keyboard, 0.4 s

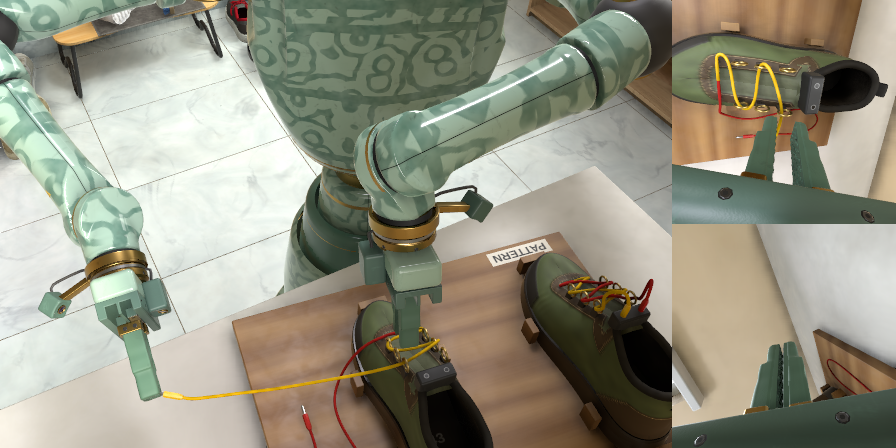R -201 708 381, 34 34 -87, -4 94 35, 2. L 80 664 429, 7 95 -30, 17 -31 -94, 15. Base. Camera 862, 0 75 66, 100 -1 0

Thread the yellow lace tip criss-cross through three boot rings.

R> d58 r7 s15 i9 q7 l26 x2 L> a17 r9 w2 k6 e27
